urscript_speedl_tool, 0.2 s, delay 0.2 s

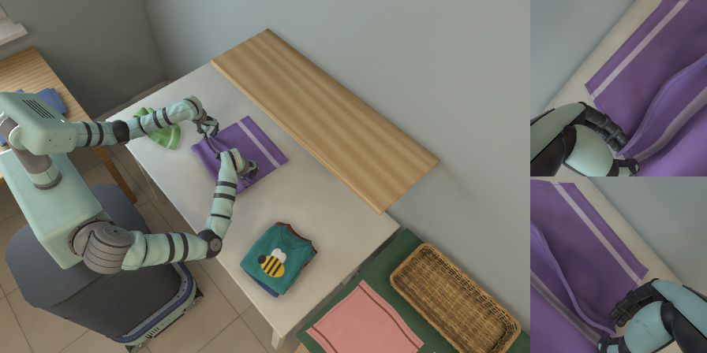R -65 1228 733, -13 99 -10, 77 17 62, 23, tips 12 21 105, 18 57 105, 4 57 105. L -227 1228 932, -20 97 -16, -76 -26 -60, 20, tips 13 -24 104, 17 -56 105, 4 -57 105. Base. Camera 1276, 0 86 51, 100 0 0

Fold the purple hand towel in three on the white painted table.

speedl(in_tool([-0.001, 0.008, 0.010, -0.03, 0.00, 0.00]), a=5) # right
rq_move(181) # right
set_thumb([0.000, 0.000, 0.000]) # right
set_index([0.000, 0.000, 0.000]) # right
set_middle([0.000, 0.000, 0.000]) # right
speedl(in_tool([0.000, -0.008, 0.007, 0.00, 0.00, 0.00]), a=5) # left
rq_move(180) # left
set_thumb([0.000, 0.000, 0.000]) # left
set_index([0.000, 0.000, 0.000]) # left
set_middle([0.000, 0.000, 0.000]) # left
set_base([0.000, 0.000, 0.00])
